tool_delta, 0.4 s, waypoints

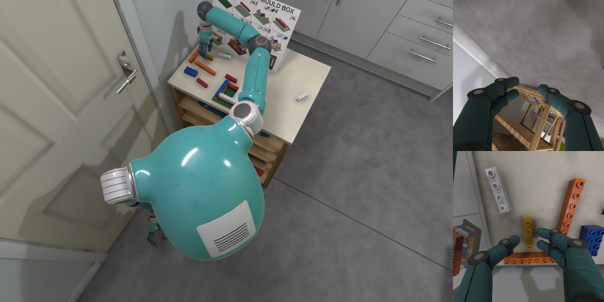R -77 1024 1000, -1 100 0, -45 -1 -89, 27, tips 0 -23 146, 12 22 147, -12 21 147. L -354 1594 133, 6 66 -75, 78 43 44, 30, tips 0 24 146, 12 -23 147, -12 -23 147. Base. Camera 1828, 2 91 40, 100 -2 0

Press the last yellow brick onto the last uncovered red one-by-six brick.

R500499519500500500488t500508500i500492500m500494500 L500500500500500500499t500500499i500500500m500500500 B500500500
